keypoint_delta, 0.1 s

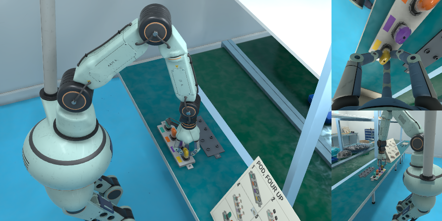R 101 1298 1139, 0 100 0, 90 0 43, 18, tips 0 -20 146, 14 8 145, -13 8 146. Base. Camera 1348, 1 69 73, 100 -1 0

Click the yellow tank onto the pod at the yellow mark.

R500507500513500506487500494t500512495i491491495m509492495 B500500500
